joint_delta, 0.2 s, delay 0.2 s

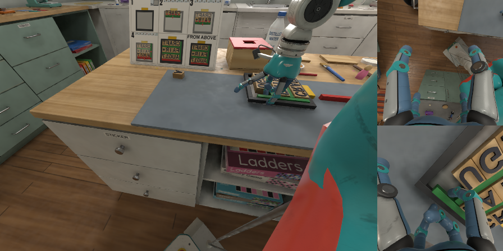R joints 9 101 -49 124 -103 49 -2, 243 -481 31, -2 3 -100, -80 -60 -1, 68, tips 0 -98 105, 28 0 123, 0 -17 79, -17 0 123. L joints 131 24 -88 34 -55 115 -48, 488 63 540, -1 0 -100, 0 -100 0, 126, tips 0 73 123, 73 0 123, 0 -73 123, -73 0 123. Torso joints 439. Base. Head -42 45. Camera 137 -54 274, 53 -47 -71, -67 -74 0

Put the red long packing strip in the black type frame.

R501522505513518496496501t500501500i500500500m500500500r500500500 L500500500500500500500500 B500500500
